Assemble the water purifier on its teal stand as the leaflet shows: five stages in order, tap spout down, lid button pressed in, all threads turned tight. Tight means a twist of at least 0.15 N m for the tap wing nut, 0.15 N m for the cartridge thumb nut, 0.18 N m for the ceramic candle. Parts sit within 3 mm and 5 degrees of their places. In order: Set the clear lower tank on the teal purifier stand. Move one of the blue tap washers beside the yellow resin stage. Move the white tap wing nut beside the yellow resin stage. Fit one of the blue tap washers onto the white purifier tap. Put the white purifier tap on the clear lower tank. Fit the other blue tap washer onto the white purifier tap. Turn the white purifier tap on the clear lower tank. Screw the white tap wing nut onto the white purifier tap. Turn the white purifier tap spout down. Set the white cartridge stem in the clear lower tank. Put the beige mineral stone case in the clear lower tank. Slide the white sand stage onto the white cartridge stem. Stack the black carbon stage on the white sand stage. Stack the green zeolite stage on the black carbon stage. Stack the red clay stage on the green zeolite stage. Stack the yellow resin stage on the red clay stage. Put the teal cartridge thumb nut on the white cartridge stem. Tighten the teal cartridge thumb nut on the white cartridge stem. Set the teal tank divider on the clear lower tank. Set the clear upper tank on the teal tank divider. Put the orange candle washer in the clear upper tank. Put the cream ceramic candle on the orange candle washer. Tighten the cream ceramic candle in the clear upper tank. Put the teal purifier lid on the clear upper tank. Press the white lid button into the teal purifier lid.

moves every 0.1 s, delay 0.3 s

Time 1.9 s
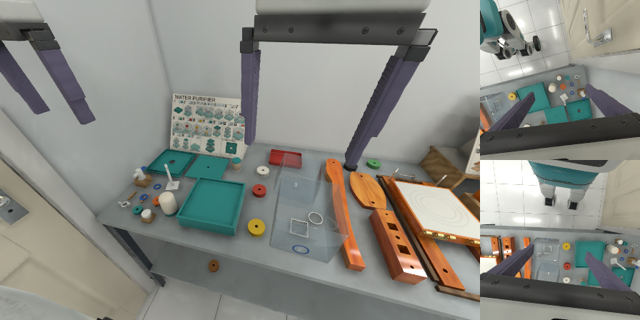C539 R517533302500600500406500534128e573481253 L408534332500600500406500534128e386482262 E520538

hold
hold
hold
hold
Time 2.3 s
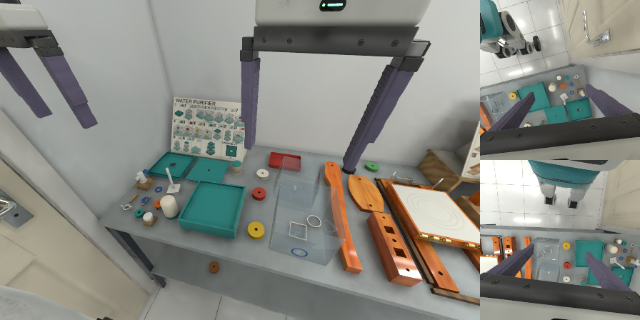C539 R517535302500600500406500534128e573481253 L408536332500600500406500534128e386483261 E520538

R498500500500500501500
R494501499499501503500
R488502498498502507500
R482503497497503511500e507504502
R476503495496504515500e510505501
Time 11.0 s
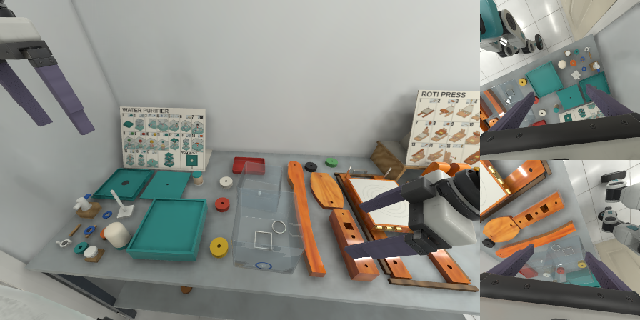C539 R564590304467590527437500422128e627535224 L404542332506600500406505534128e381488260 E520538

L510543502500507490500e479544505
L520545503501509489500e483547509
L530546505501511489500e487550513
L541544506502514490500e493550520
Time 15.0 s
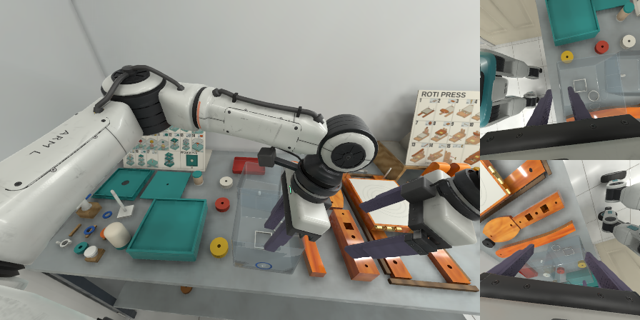C539 R564590304467591527437500422128e627535224 L514593301474597503511500599040e459522318 E520538

L501508500499501500500
L501518500
L500527500
L500532499
L500534499
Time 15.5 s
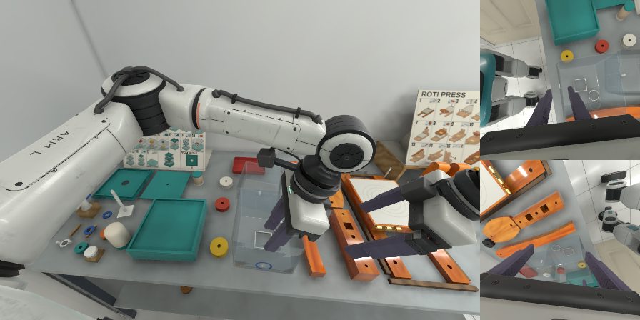C539 R564590304467590527437500422128e627535224 L514595301475597503512500599040e458523318 E520538

L500532500
L500526500
L500518500
L500509500
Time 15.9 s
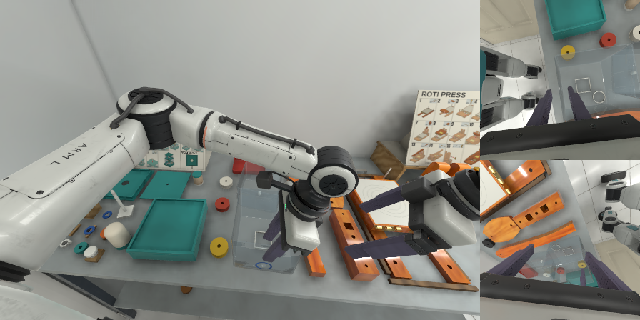C539 R564590304467591527437500422128e627535224 L514608300474597502512501599040e460530319 E520538

hold
hold
L500500500500500500460
hold
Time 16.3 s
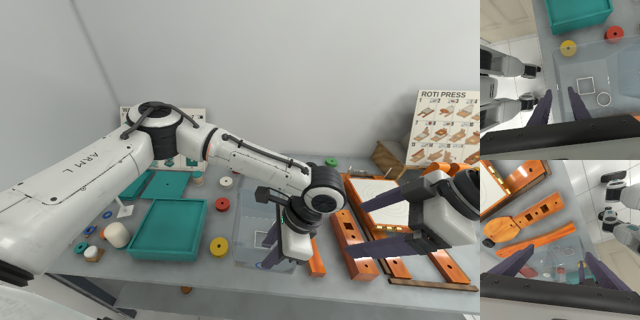C539 R564590304467591527437500422128e627535224 L514616301474597503512501599040e460535319 E520538

hold
hold
hold
hold
hold
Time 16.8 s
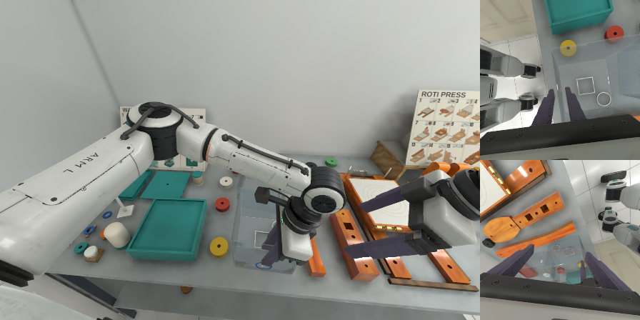C539 R564590304467591527437500422128e627535224 L514616301475597503512501599017e460535319 E520538

hold
L500491499e502491499
L499481500e498487500
L493470502501502500500e492482501
L483463502502504500500
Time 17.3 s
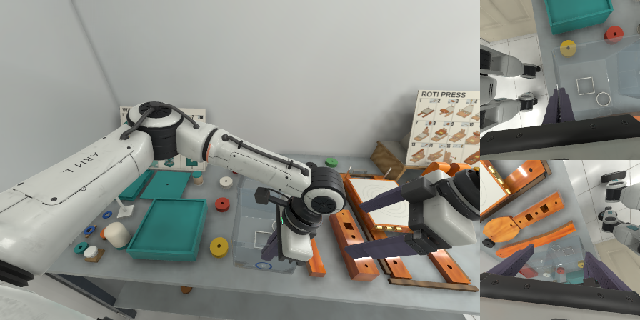C539 R564590304467591527437500422128e627535224 L514616301475597503512500599003e460535319 E520538

L469467504502506500500
L458476505501509500500
L454482504501510501500
L456482504501509501500
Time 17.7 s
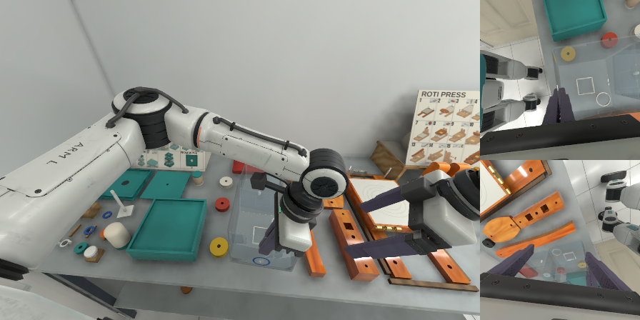C539 R564590304467590527437500422128e627535223 L511607300475597502514502599003e456528319 E520538

L464485504501507501500
L474489503501505501500e473491497
L486493502
L496497501502501500500
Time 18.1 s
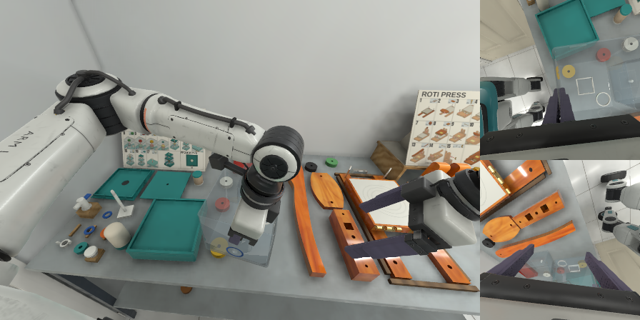C539 R564590304467590527437500422128e627535223 L491597302476597506529501596003e436523320 E520538

L500499500
hold
B500500501
B500500510
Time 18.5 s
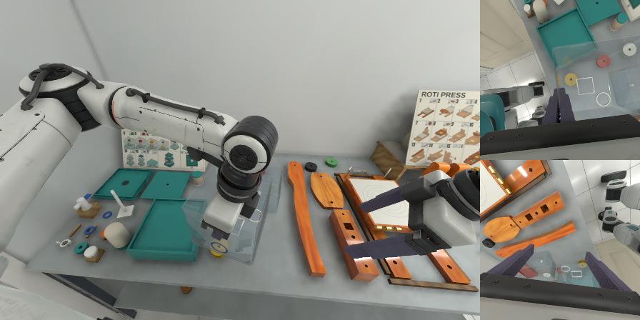C539 R564590304467590527437500422128e627535223 L484594303475597507534502594003e429522319 E520538

L501498500502500499500 B500500526
L499499501 B500500544
R498500501 B500500556
L499499500 B500500560
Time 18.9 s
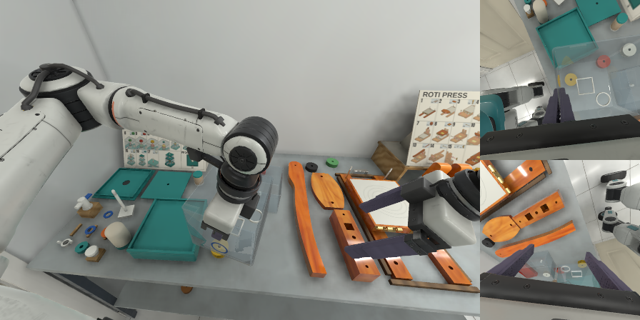C539 R564590304467591527437500422128e627535224 L484594303475597507534501594003e428522319 E520538

B500500557
L501498500502500500500 B500500548
B500500533
R501499499 B500500515
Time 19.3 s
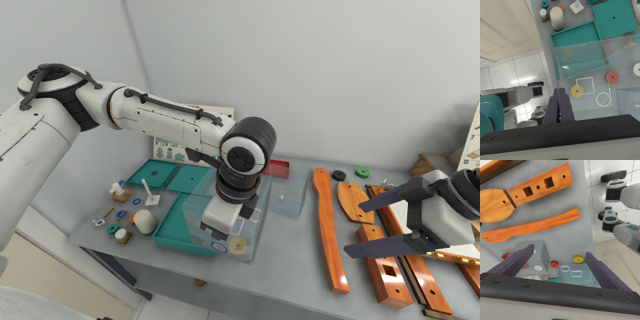C539 R564590305467591527437500422128e627535224 L484594303476597508534501594003e428522319 E520538

R502499499 L502498500
hold
hold
hold
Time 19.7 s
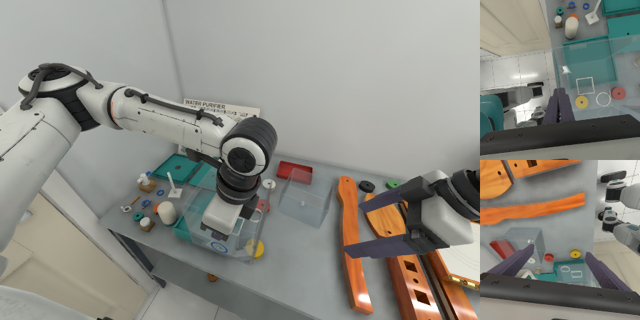C539 R564590304467591527437500422128e627535224 L484594303476597508534500594003e429521319 E520538

L494500506
L487501512
L480502519501499500500
L476502524502498500500
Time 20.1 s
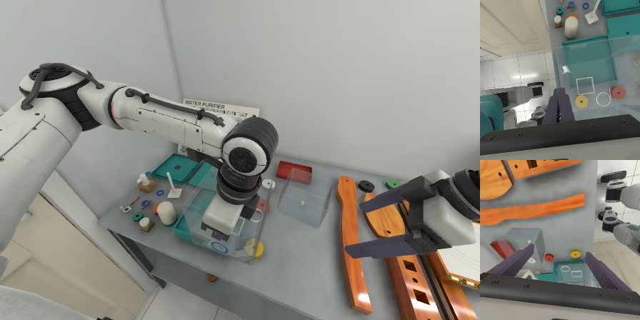C539 R564590304467591527437500422128e627535224 L484594303476597508534500594003e429521319 E520538

L474503526502498500500
L475503525502498500500
L479502521
L485500515502499500500
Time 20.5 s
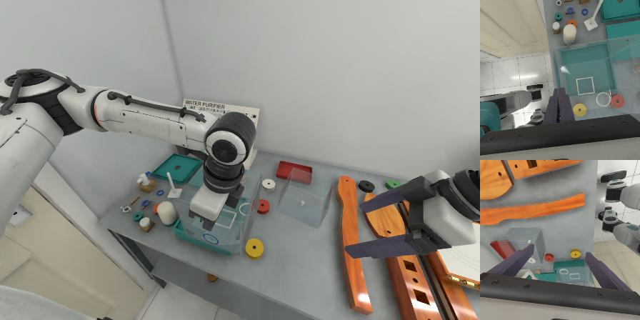C539 R564590304467590527437500422128e627535223 L476595310476597508533500595003e419523318 E520538

L492499508
hold
hold
hold
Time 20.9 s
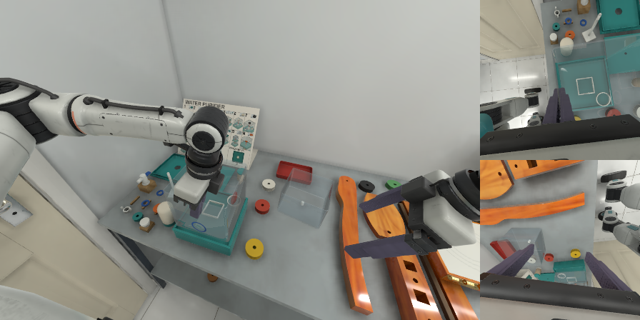C539 R564590304467590527437500422128e627535223 L467597319476597508531500595003e408526314 E520538

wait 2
L501498501
hold
L501498500
hold
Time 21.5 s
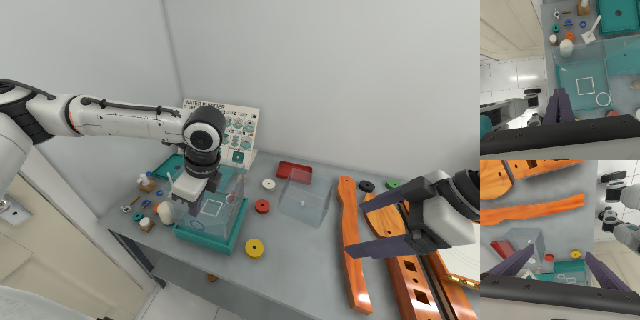C539 R564590304467591527437500422128e627535224 L466597320475597508531500595003e408526314 E520538

hold
L501505501
L501511501
L500512501
L500510500501500499500e500503500
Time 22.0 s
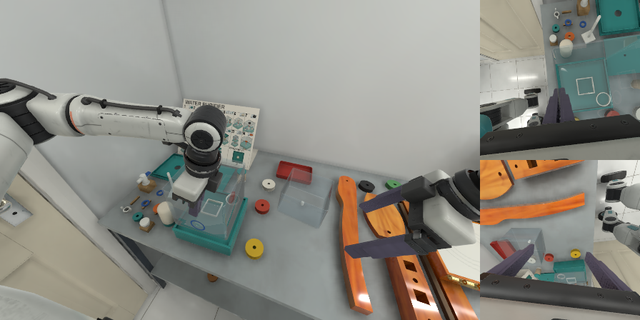C539 R564590304467591527437500422128e627535224 L466597320475597508531500595003e408526314 E520538

L500507500e500502500
L500506500e501502500
hold
hold
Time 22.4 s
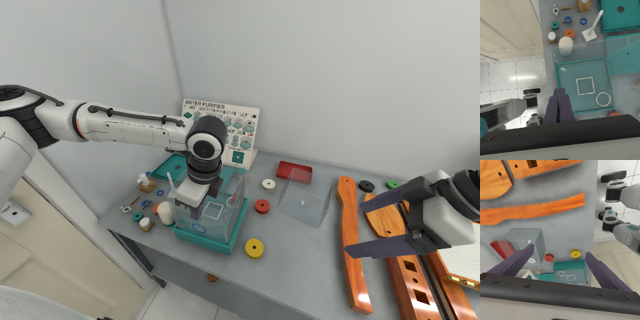C539 R564590304467591527437500422128e627535224 L466602320476597508531500595003e408528315 E520538

hold
L500499500
hold
hold
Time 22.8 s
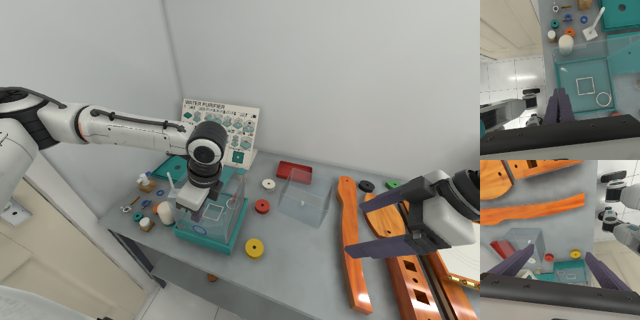C539 R564590304467591527437500422128e627535224 L466604320476597508531500595003e408529315 E520538

hold
L500500500
hold
hold
L500501500500500500527
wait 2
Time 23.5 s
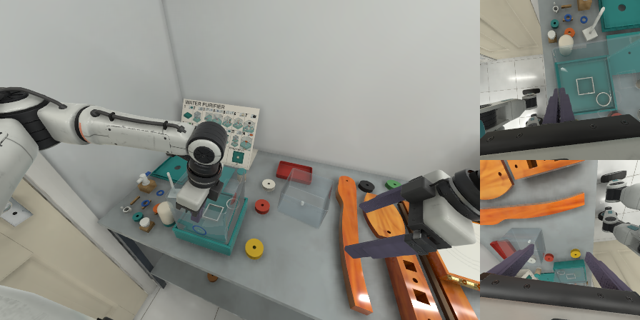C539 R564590304467591527437500422128e627535224 L466604320476597508531500595003e408529315 E520538

hold
hold
hold
L500493500
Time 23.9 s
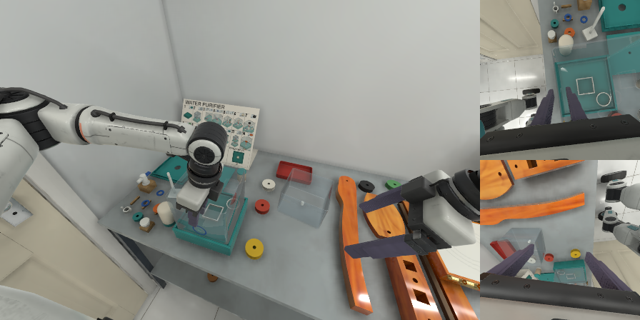C539 R564590304467591527437500422128e627535224 L466604320476597508531500595030e408529315 E520538

L500482500
L500468501
L500456501e498480496
L498455505501497499500e496479494
L496463512503491498500e493483493
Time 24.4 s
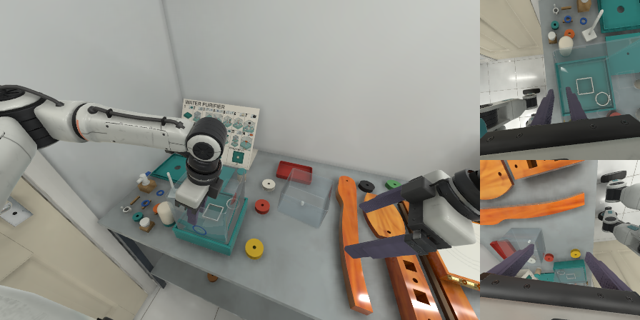C539 R564590304467591527437500422128e627535224 L466601320476597508531500595030e408527315 E520538

L492476521504485497500
L489489528506480495500
L487497536509475494500
L484500542510470493500
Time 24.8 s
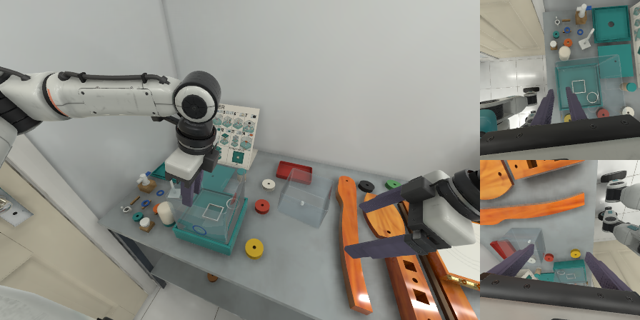C539 R564590305467590527437500422128e627535224 L466584322477597509527498596030e406520312 E520538

L482500545511467492500
L482500544511466491500
L481501540509466491500e488503493
L482501534508466490500
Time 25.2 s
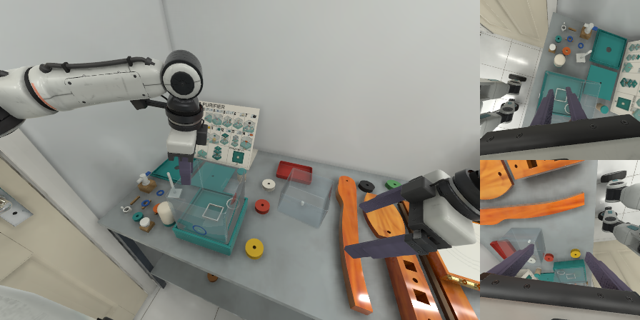C539 R564590304467590527437500422128e627535224 L460580338482598512487485598030e400521309 E520538

L482500529507466490500
L482500525506466489500
L482500522505467488500
L482500520504467488500
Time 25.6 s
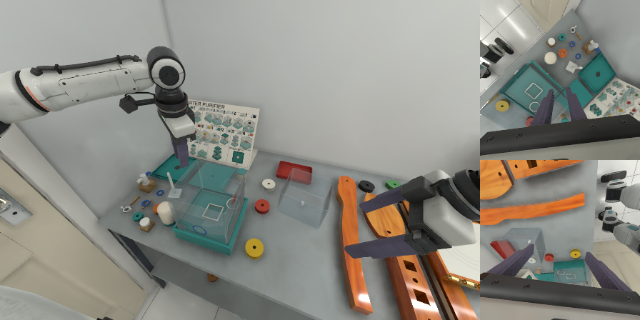C539 R564590304467590527437500422128e627535224 L451580355488598518438479575030e395523306 E520538

L482500519502466488500
L483500519501466488500e493500494
L482500519500466488500
L482499519499466488500
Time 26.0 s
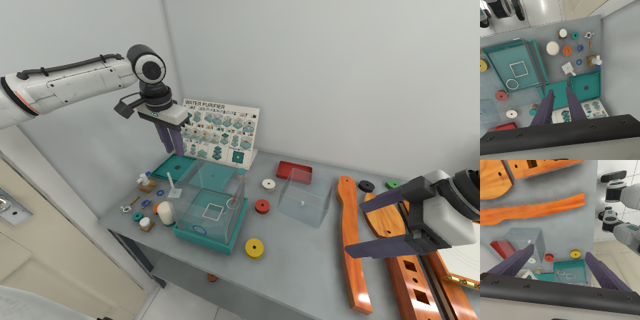C539 R564590304467590527437500422128e627535224 L444580364495598520409487539030e390526303 E520538

L482501518497466488500
L482502517496466489500
L482506516495466489503
L482512513495466490500
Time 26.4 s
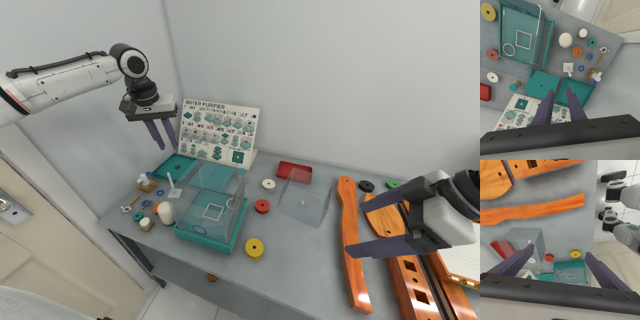C539 R564590304467590527437500422128e627535224 L435580374504598519402507481030e388526302 E520538

L483523508494467491506
L483536503493468493500e496510497
L483545498492469494505e495510496
L483550494492471495500
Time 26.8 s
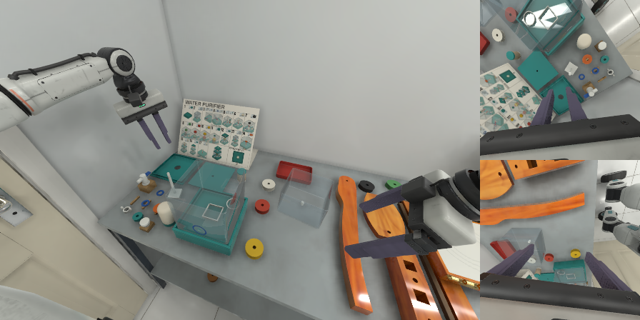C539 R564590304467590527437500422128e627535224 L428582380511598516423518439030e389529303 E520538

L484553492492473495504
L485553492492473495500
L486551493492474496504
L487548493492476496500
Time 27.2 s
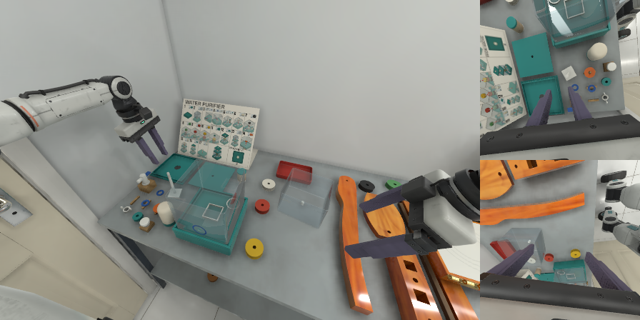C539 R564590304467591527437500422128e627535224 L420601380515598510468514406041e387533302 E520538

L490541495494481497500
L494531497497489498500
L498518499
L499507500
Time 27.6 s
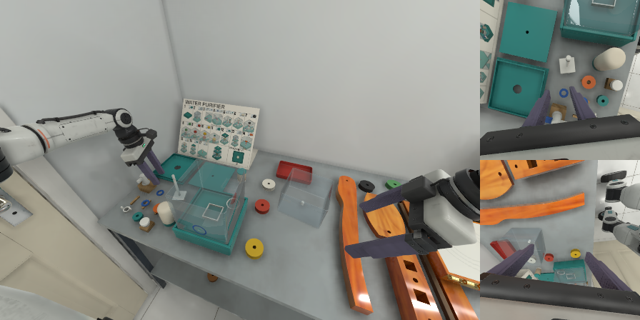C539 R564590304467590527437500422128e627535224 L414624377519598504507502400049e387541302 E520538

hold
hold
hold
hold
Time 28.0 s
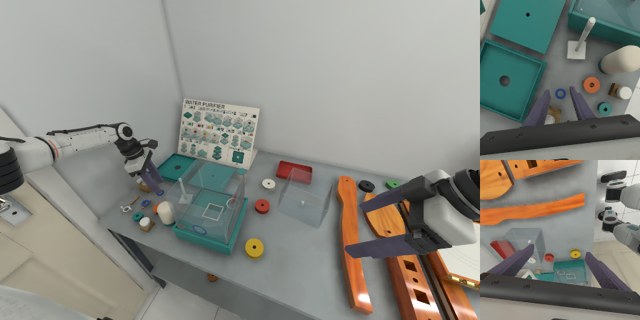C539 R564590304467591527437500422128e627535224 L412633376521598503517499401049e389545303 E520538

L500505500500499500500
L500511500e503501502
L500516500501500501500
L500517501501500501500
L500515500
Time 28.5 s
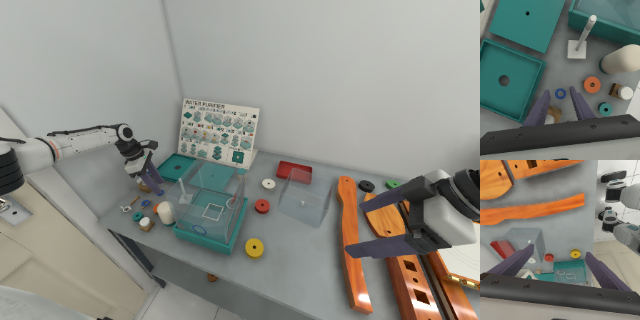C539 R564590304467591527437500422128e627535224 L412635376521598503518499402049e389545303 E520538

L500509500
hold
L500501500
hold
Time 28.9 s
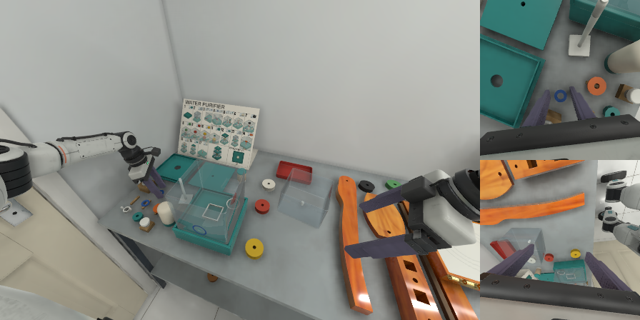C539 R564590304467591527437500422128e627535224 L412641376520598504518500402049e390548304 E520538

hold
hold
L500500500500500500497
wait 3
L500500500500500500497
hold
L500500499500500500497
